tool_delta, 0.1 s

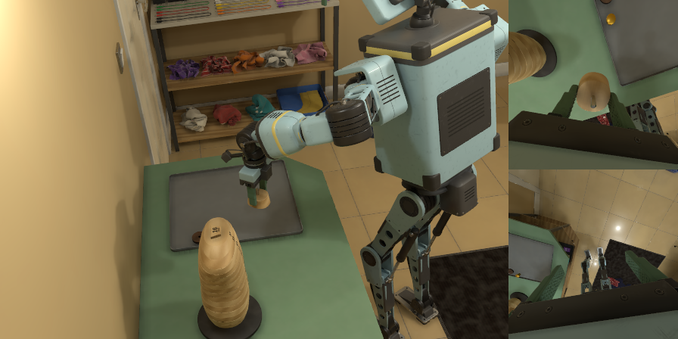R 236 845 2088, 0 100 0, 79 0 61, 110. L -75 1123 1325, 0 100 0, 47 0 88, 54. Base. Camera 1395, -5 61 79, 100 8 0

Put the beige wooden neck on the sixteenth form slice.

R500500499500500500500 L499466457500500525490 B500500500
